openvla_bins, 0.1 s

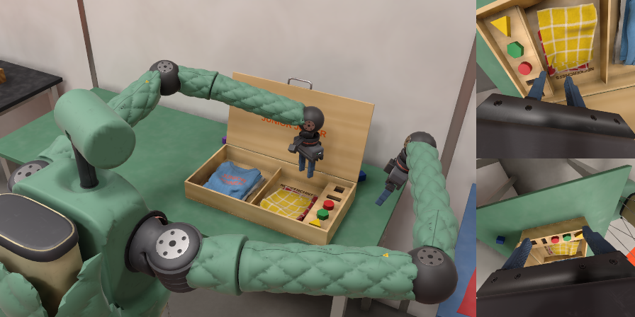R 467 107 1549, -29 68 67, -50 49 -72, 100. L 239 44 1713, 0 83 56, -52 -48 71, 36. Base. Camera 1172, 0 -83 -56

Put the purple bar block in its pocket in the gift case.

128 128 128 128 128 128 231 114 122 135 128 128 128 85 128 128 128
